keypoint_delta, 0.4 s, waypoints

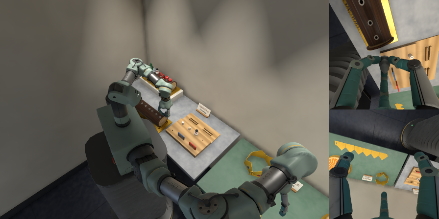R 360 726 264, 0 100 0, -45 0 89, 142, tips 0 -82 147, 71 41 147, -71 41 147. L 0 1032 920, 0 100 0, 58 0 82, 21, tips 0 19 146, 15 -9 146, -17 -9 146. Base. Camera 1193, -1 73 68, 100 1 0

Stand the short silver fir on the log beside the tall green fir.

R499499501500500500500501500 L398478596490500489511500510t500495498i493504497m508505496 B500499500
